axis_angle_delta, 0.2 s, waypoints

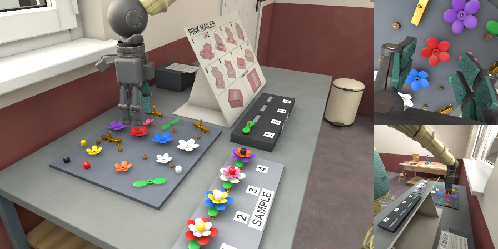R 821 -106 79, -1 1 -100, -3 -100 -1, 63. Base. Camera 594 529 404, 13 -87 -48, -99 -16 1

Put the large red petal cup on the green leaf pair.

position: 0.4 0.0 -1.4; rotation: -0.24 -0.50 0.83 1.2
base: 0.0 0.0 0.0
